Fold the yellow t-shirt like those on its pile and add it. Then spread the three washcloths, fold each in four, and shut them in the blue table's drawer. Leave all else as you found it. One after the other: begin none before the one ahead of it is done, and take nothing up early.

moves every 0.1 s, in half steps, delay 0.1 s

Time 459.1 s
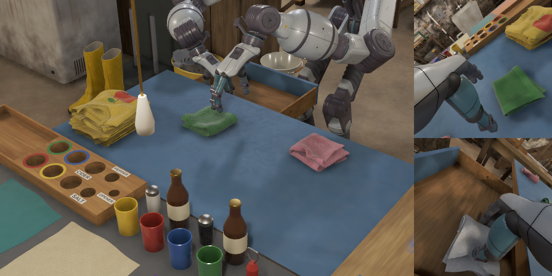C533 R504767730501600499575499434068t521512653i530601655m505601655e476725855 L512719641500600500571500570110t521507653i530377655m506377654e630710695

Rt500496500i500503500m500503500
R498502500
hold
hold
Rt500496500i500502500m500502500
R498502500
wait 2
R498502500t500497500i500502500m501502500
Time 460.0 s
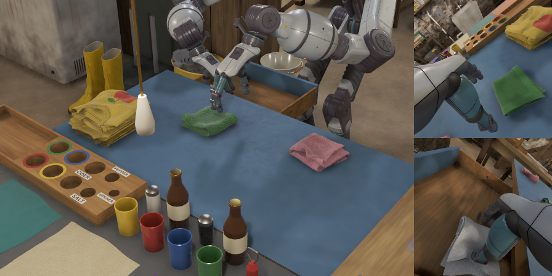C533 R504767730501600499575499434076t521508653i530605655m505605655e476725855 L512719641500600500571500570110t521507653i530377655m506377654e630710695

R498498500t499498500i500501500m501501500
R498492500t499497500i500502500m500502500
R498484500
R500474502
R504462504t500500499
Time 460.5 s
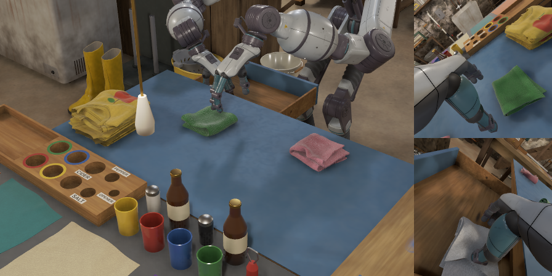C533 R503765729501600499575499434080t521506653i530607655m506607655e475725855 L512719641500600500571500570110t521507653i530377655m506377654e629710695

R506450506t500502500
R508440508
R508438508
R510440508e488472502
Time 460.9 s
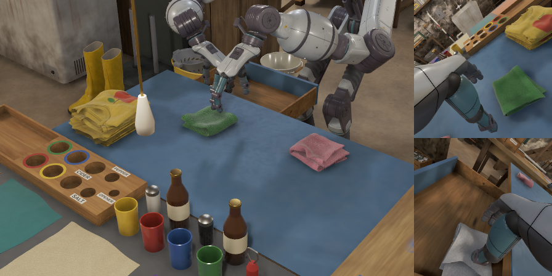C533 R504753731501600499575499434080t521507653i530607655m506607655e473720855 L512719641500600500571500570110t521507653i530377655m506377654e629710695

R508450508t500501500
R506460508
R504476506500500498500
hold
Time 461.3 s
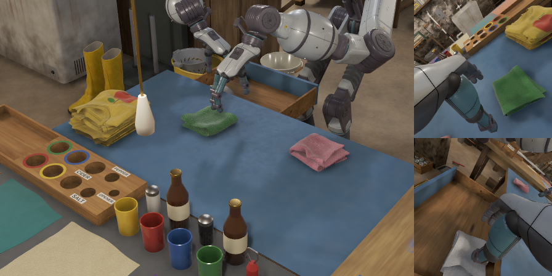C533 R506743733501600499575499434079t521508653i530607655m506607655e472716856 L512719641500600500571500570110t521507653i530377655m506377654e629710695

hold
hold
hold
R496498504 L498500502500506500500t500499500i500501500m500501500
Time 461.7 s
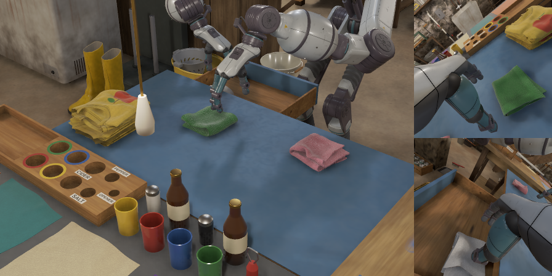C533 R506743733501600499575498434079t521508653i530607655m506607655e472716856 L512719641500600500571500570110t521507653i530377655m506377654e629710695

R492494510 L496502502498512500500t500498500m500502500
R486490518 L492504504498518502500t500496501i500502500m500501500
R484488522500502502500 L490504506498522502500t500492502i500504501m500503501
R481486524 L490504506498526502500t500499500i500502500m500502500
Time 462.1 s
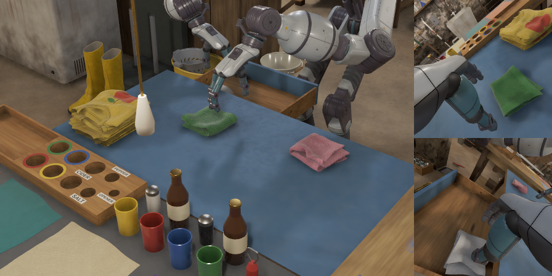C533 R503741736501600499575499434079t521508653i530607655m506607655e471715859 L510720642499600498579501561104t521503654i530379655m506378655e630711695

R477486528502502500500 L490504506498528502500t500496500i500502500
R475486529502502500500 L490506506498528502500t500504499i500498500
R477488530 L488506508498528504500t500500499i500502500m500503500
R477488530 L488506508498528504500t500497500i500503500m500502500
